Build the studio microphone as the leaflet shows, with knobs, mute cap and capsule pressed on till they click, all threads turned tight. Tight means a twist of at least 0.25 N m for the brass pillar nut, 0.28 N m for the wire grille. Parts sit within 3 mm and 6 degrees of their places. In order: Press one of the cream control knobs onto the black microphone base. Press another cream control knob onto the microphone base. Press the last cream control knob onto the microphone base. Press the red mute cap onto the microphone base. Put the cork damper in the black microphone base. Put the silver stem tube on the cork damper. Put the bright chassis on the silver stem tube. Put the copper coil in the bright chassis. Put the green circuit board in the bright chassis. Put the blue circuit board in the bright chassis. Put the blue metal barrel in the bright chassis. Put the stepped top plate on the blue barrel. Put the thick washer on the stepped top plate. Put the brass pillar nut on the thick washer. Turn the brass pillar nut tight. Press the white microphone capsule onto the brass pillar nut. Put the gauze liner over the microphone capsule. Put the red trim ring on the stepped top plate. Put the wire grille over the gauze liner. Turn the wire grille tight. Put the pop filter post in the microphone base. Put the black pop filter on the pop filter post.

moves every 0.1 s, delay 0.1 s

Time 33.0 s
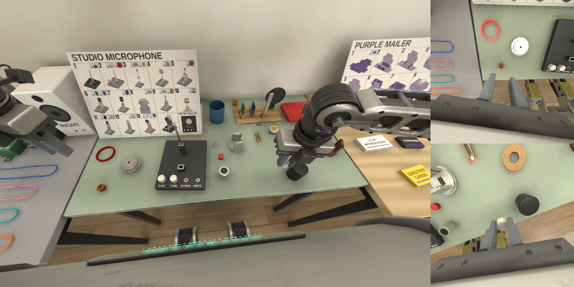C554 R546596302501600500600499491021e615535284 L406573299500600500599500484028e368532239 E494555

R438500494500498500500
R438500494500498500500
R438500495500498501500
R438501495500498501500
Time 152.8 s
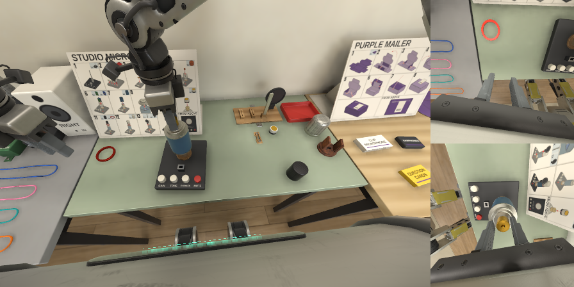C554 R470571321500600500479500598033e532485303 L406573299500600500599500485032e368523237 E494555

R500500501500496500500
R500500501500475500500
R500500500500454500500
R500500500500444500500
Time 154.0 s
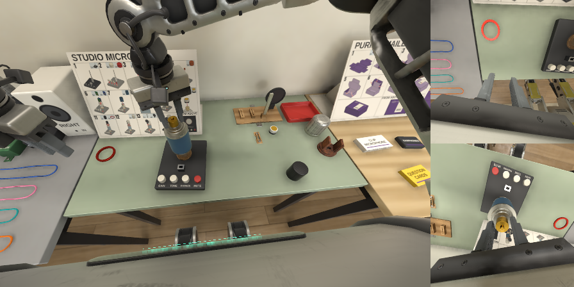C554 R470571321500600500421500439033e539499312 L406573299500600500599500485032e368523237 E494555

R500500500500442501500
R500500500500442500500
R500501500500442500500
R500500500500442500500
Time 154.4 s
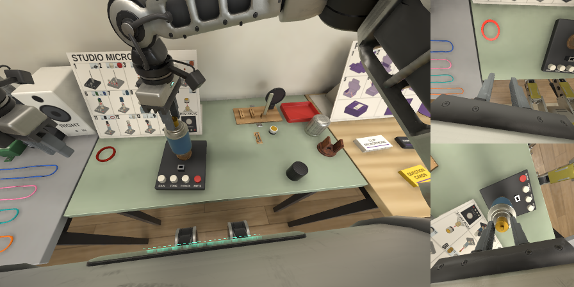C554 R470571321500600500496500400033e541504314 L406573299500600500599500485032e368523237 E494555

R500500500500442500500e501506502
R500500500500442500500
R500500500500441500500
R500500500500441500500
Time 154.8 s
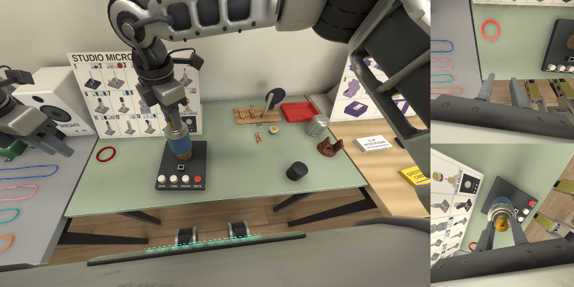C554 R470571321500600500574500433033e541507315 L406573299500600500599500485032e368523237 E494555

R500501500500442500500
R500500500500442501500
R500500500500442500500
R500500500500442500500
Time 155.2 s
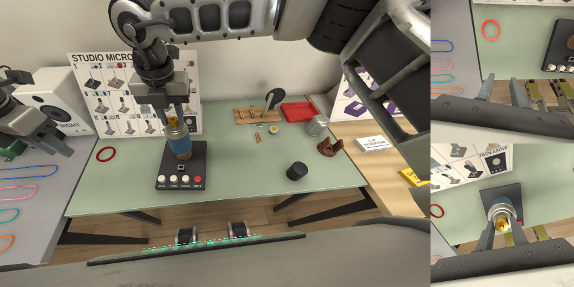C554 R470571321500600500599500515033e542512316 L406573299500600500599500485032e368523237 E494555

R500500500500442500500e500502500
R500500501500442500500
R500500500500444500500
R500500500500459500500
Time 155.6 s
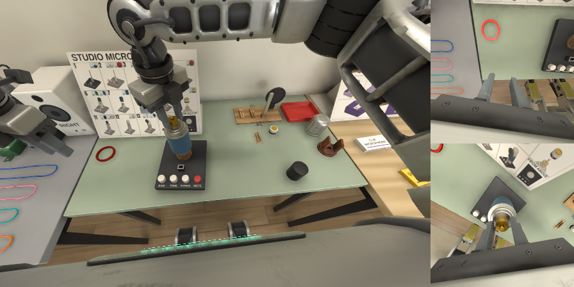C554 R470571321500600500561500579033e542513316 L406573299500600500599500485032e368523237 E494555

R500500500500476500486
R500500500500489500500
hold
hold
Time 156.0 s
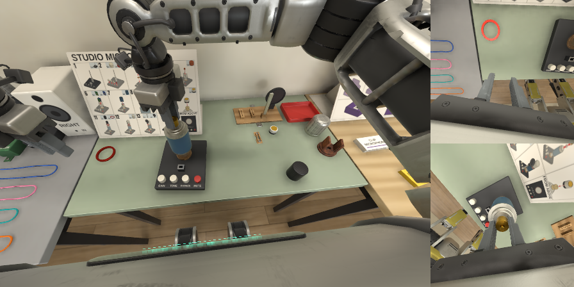C554 R470571321500600500522500598025e542515317 L406573299500600500599500485032e368523237 E494555

R500500500501504500500
R500500500500524500500
R500500500500544500500
R500500500500553500500
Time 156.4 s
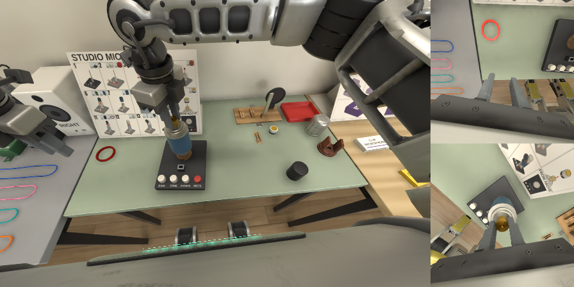C554 R470571321500600500545500589025e542514317 L406573299500600500599500485032e368523237 E494555

R500500500500555500500
R500500500500556500500
R500500500500556500500e500490498
R500500500500555500500
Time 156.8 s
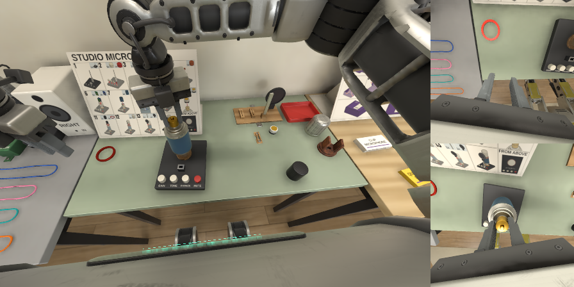C554 R470571321500600500593500537025e542512316 L406573299500600500599500485032e368523237 E494555

R500500500500555500500
R500500500500555500500
R500500500500555500500
R500500500500556500500
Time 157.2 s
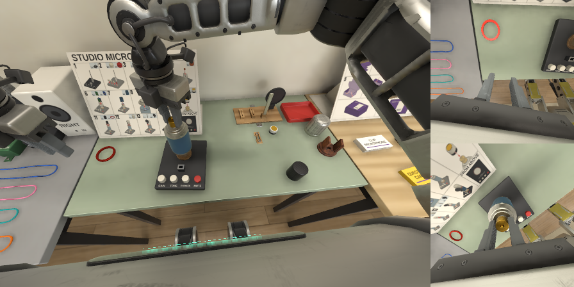C554 R470571321500600500585500447025e541509315 L406573299500600500599500485032e368523237 E494555

R501500500500556500500
R501500500499555500500
R501500500499555500500e498489497
R501500500500555500500
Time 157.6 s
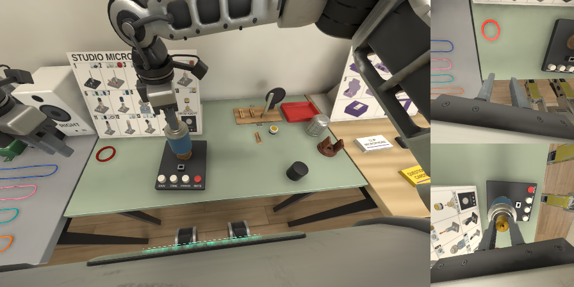C554 R470571321499600500518500402025e541506315 L406573299500600500599500485032e368523237 E494555

R501500500500555499500
R501500500500556499500
R501500499500556499500
R501500499500555500500
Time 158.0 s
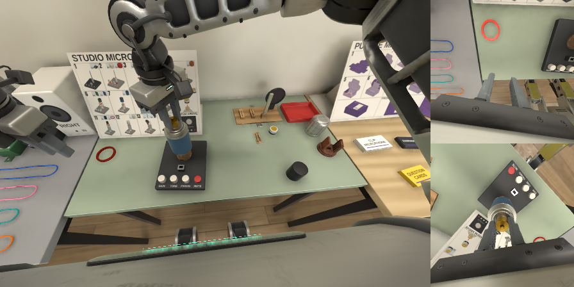C554 R470571321500600500439500421025e540502313 L406573299500600500599500485032e368523237 E494555

R500500499499555500500e496487494
R500500499499555500500
R500500499499555500500
R500500499500555500500
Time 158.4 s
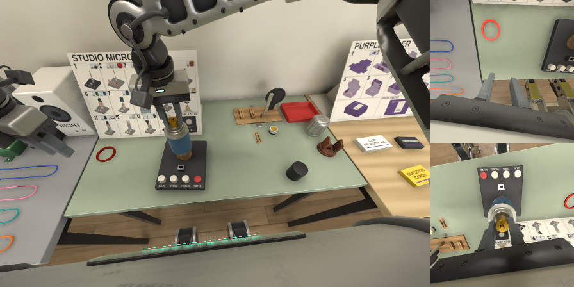C554 R470572321500600500400500492025e539497311 L406573299500600500599500485032e368523237 E494555

R500500499500555499500
R500500499499555500500
R500501499499556500500
R500501499500556500500
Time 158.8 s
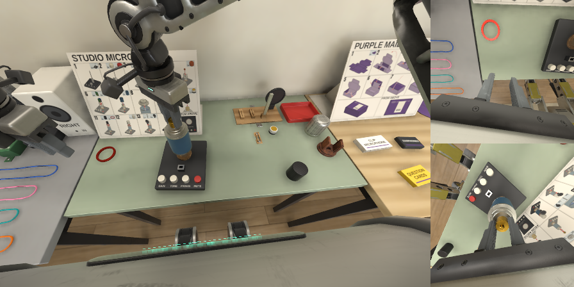C554 R470572321500600500427500569025e536492308 L406573299500600500599500485032e368523237 E494555

R500500499500551499500
R500500499499532499500
hold
hold
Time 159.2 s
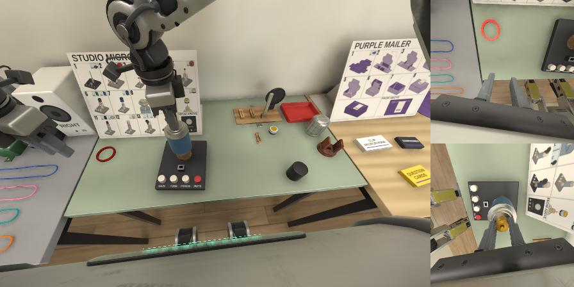C554 R470572321500600500478500597025e533487304 L406573299500600500599500485032e368523237 E494555

R500500499500500500500
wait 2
R500500499500500500510
R500500499500500500508
R500500500500496500500
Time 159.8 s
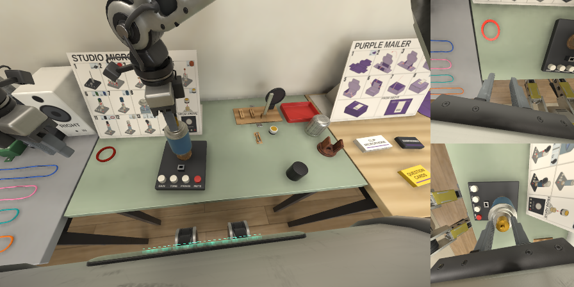C554 R470572321501600500480500598035e533487304 L406573299500600500599500485032e368523237 E494555

R500500501500475500500
R500500501500453501500
R500500501500444501500
R500500500500442500500
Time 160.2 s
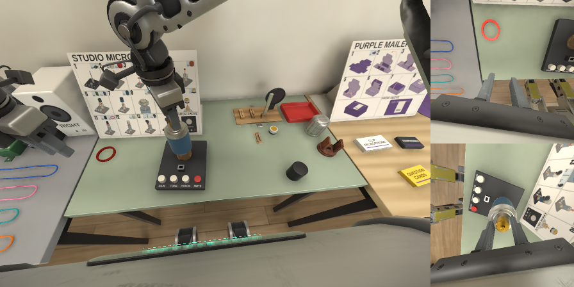C554 R470572321500600500437500578033e535490306 L406573299500600500599500485032e368523237 E494555

R500500500500442500500
R500500501501442500500e504511506
R500500501501442500500
R500500500500442500500
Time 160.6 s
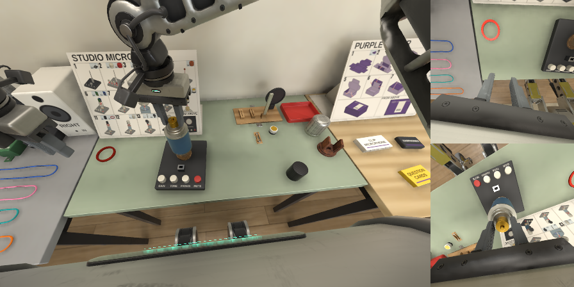C554 R470571321500600500400500501033e538495310 L406573299500600500599500485032e368523237 E494555

R500500500500442500500
R500500500500441500500
R500500500500441500500
R500501500500442500500e503507503
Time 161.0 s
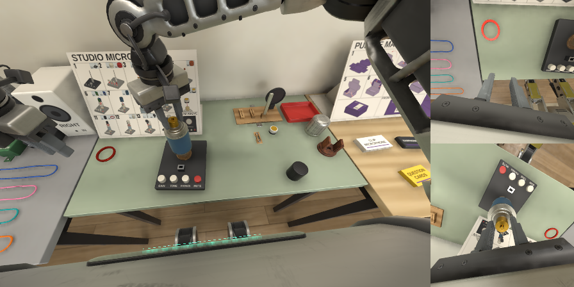C554 R470571321500600500436500423033e540501313 L406573299500600500599500485032e368523237 E494555

R500501500500442500500
R500500500500442500500
R500500500500442501500
R500500500500442501500
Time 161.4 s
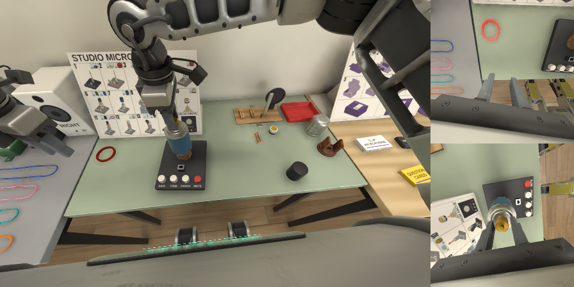C554 R470572321500600500518500402033e541505314 L406573299500600500599500485032e368523237 E494555

R500500500500442500500
R500500500500442500500
R500500500500441500500
R500500500500441500500
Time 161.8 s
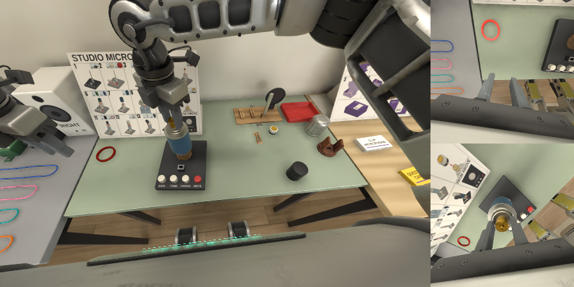C554 R470572321500600500587500451033e542509316 L406573299500600500599500485032e368523237 E494555

R500500500501442500500e500504501
R500500500500442500500
R500500500500442500500
R500501500500442500500
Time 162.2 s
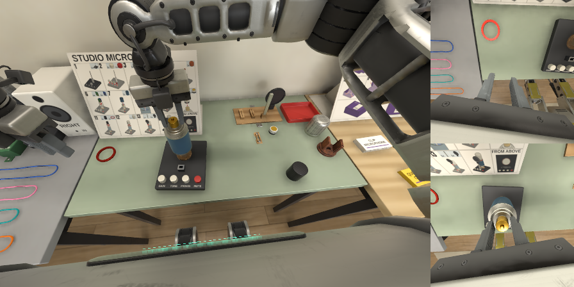C554 R470572321500600500593500536033e542512316 L406573299500600500599500485032e368523237 E494555

R501500500500442500500
R500500500500444500500
R500500500500459500500
R500500500500476500467
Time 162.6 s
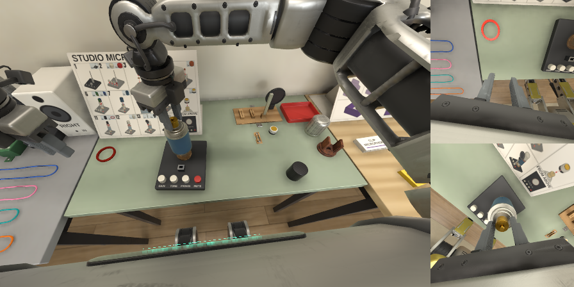C554 R470572321500600500536500593033e542515317 L406573299500600500599500485032e368523237 E494555

R500500500500489500500
hold
hold
R500500500500504500500
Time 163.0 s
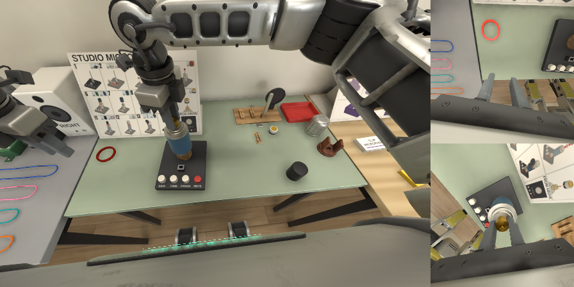C554 R470572321500600500522500598025e542516317 L406573299500600500599500485032e368523237 E494555

R500500500500524500500
R500500500500546500500e500493499
R500500500500555500500
R500500500500557500500
